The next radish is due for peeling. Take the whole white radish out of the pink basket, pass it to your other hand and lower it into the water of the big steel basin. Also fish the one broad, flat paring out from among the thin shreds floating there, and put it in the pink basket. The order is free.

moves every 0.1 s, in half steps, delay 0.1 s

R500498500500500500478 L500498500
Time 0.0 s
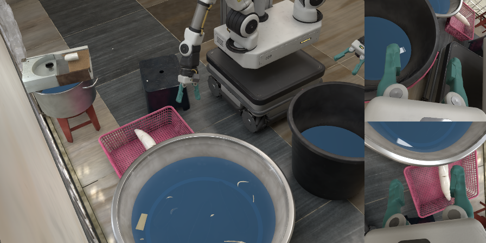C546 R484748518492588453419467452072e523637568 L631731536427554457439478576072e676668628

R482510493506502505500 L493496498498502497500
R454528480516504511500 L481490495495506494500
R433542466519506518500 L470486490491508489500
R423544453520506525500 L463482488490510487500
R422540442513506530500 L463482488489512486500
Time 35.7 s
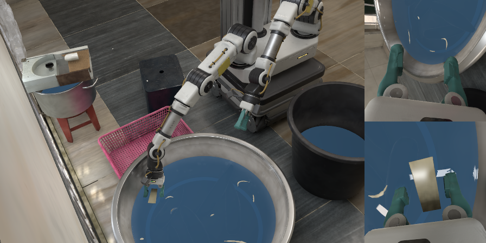C546 R445819452488582444401493510050e496734530 L532762492461567437536574557063e587683578

hold
hold
hold
hold
R500494503
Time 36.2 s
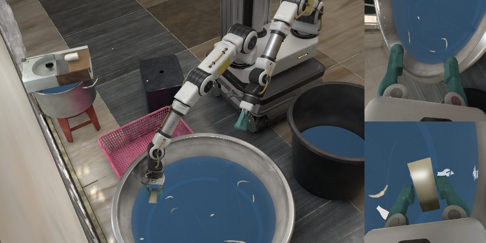C546 R445819452488582444401493510024e496734530 L532762492461567437536574557063e587683578

R499482511
R500464523
R500444536
R500434543
R500434543
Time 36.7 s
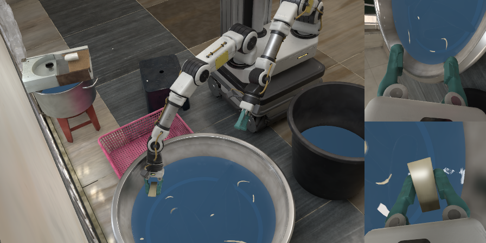C546 R445811457488582444401492510024e493722531 L532762492461567437536574557063e587683578

R501444537
R501466524
hold
hold
hold
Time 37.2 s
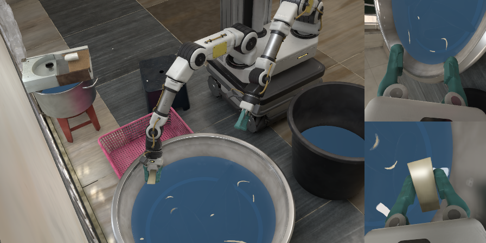C546 R445802464488582444401493510024e490707536 L532762492461567437536574557063e587683578

R491462517502510496500e503468510
R479428539504522495500
R469410562508530494500
R463422577509532493500
R456436590508534491500
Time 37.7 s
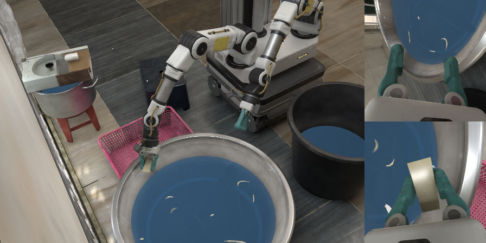C546 R441790472483584449403496524024e492697539 L532762492461567437536574557063e588683578

R450454599508536491500
R446476607510536490500
R448494606509532493500
R450518605509532493500
R452540598509532493500e471522515
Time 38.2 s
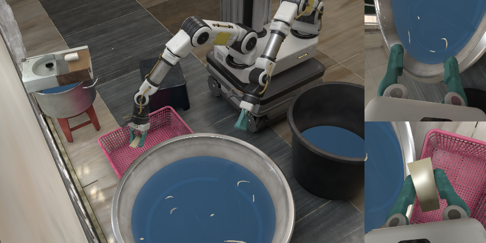C546 R427784500476589462415500553024e494686544 L532762492461567437536574557063e588683578

R463570579508526494500e465542510
R473592556506522495500e460562503
R487608533505516496500e464578495
R495614514503512498500
R501616504502510499500
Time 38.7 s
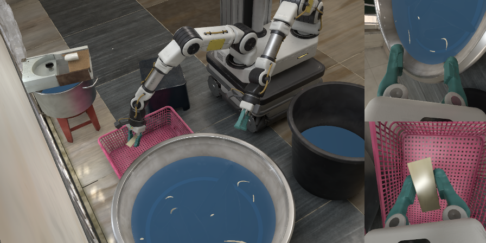C546 R421804512475592471426501567024e487697545 L532762492461567437536574557063e587683578

R500614500500508500500
R502610499500506500500
R502600499501504502500
R502576499
R502554499500500500518
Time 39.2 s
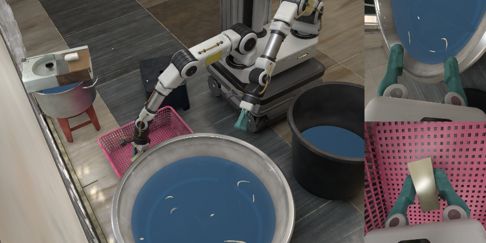C546 R421832513474593474430500571024e483722544 L532762492461567437536574557063e588683578

R502528499
R502510499498500501500
hold
hold
hold
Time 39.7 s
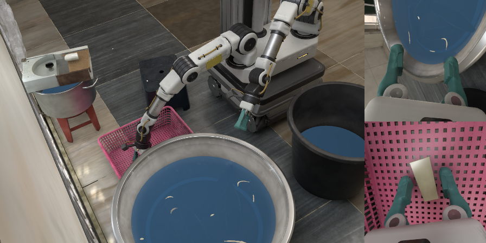C546 R421837512474593473430501571042e483729544 L532762492461567437536574557063e588683578

hold
hold
R505470504
R508440507
R510410510e496406505
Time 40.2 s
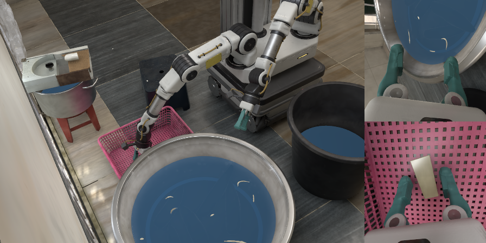C546 R421834513473593473430500571042e483727544 L532762492461568437536574557063e588683578

R513400513500500500530e503400508
R513392513e512398509
R513392513e522404506
R514392515e531410504
R515394513e538416503
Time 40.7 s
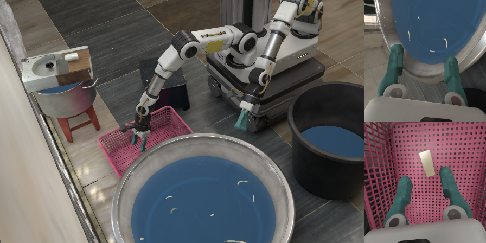C546 R425806516473592473430500571061e486698547 L532762492461567437536574557063e587683578

R514400512e540426502
R511414511e537440502
R506446508e523466500
R502476503e509490498
Re502500499
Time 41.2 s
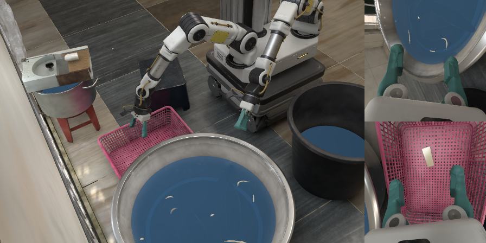C546 R427790519473592473430500571072e493685548 L532762492461567437536574557063e587683578

hold
hold
hold
hold
hold
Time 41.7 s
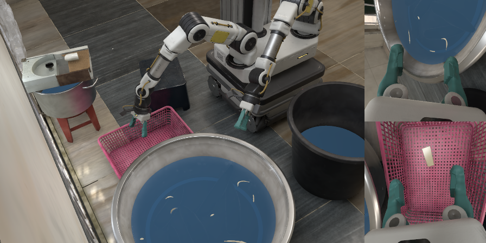C546 R427789519473593473430500571072e493685548 L532762492461567437536574557063e587683578

hold
hold
hold
hold
hold
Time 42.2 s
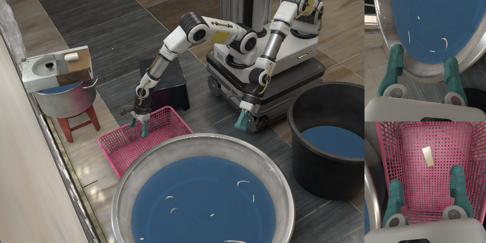C546 R427789519473593473430500571072e493685548 L532762492461567437536574557063e587683578

hold
hold
hold
hold
hold
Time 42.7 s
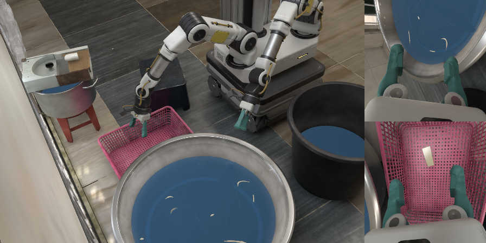C546 R427789519473593473430500571072e493685548 L532762492461567437536574557063e587683578

done
